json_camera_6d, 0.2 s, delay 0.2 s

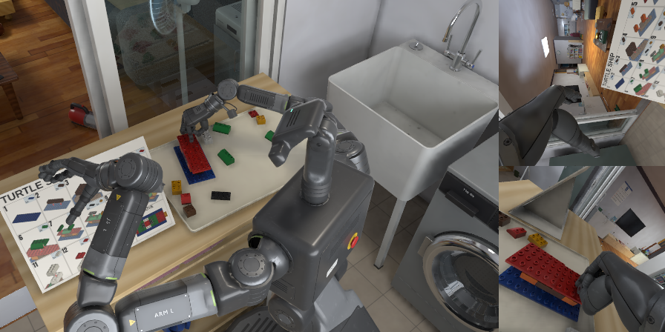R -204 -95 1648, -23 74 64, -90 9 -43, 0, tips 21 44 81, 18 46 124, 6 44 75, -10 40 66, -22 39 60. L -403 69 1012, -73 65 20, 51 72 -46, 96, tips 15 12 123, 21 -106 124, 4 -106 125, -13 -107 122, -28 -104 102. Base. Camera 1201, 4 -70 -72
{"right": {"position": [-0.204, -0.095, 1.648], "rotation": [0.375, 0.672, -0.638, -0.897, 0.089, -0.433], "gripper": 0.000, "thumb": [0.021, 0.044, 0.081], "index": [0.018, 0.046, 0.124], "middle": [0.006, 0.044, 0.075], "ring": [-0.010, 0.040, 0.066], "little": [-0.022, 0.039, 0.060]}, "left": {"position": [-0.403, 0.069, 1.012], "rotation": [0.445, 0.238, 0.863, 0.514, 0.721, -0.464], "gripper": 0.096, "thumb": [0.015, 0.012, 0.123], "index": [0.021, -0.106, 0.124], "middle": [0.004, -0.106, 0.125], "ring": [-0.013, -0.107, 0.122], "little": [-0.028, -0.104, 0.102]}, "base": [0.000, 0.000, 0.000]}

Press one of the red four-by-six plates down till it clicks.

{"right": {"position": [-0.205, -0.093, 1.658], "rotation": [0.376, 0.676, -0.634, -0.898, 0.095, -0.431], "gripper": 0.000, "thumb": [0.022, 0.044, 0.081], "index": [0.017, 0.048, 0.124], "middle": [0.006, 0.044, 0.074], "ring": [-0.010, 0.040, 0.066], "little": [-0.022, 0.039, 0.060]}, "left": {"position": [-0.403, 0.069, 1.012], "rotation": [0.444, 0.236, 0.864, 0.514, 0.724, -0.461], "gripper": 0.096, "thumb": [0.015, 0.012, 0.123], "index": [0.021, -0.106, 0.124], "middle": [0.004, -0.106, 0.125], "ring": [-0.013, -0.107, 0.122], "little": [-0.028, -0.104, 0.102]}, "base": [0.000, 0.000, 0.000]}
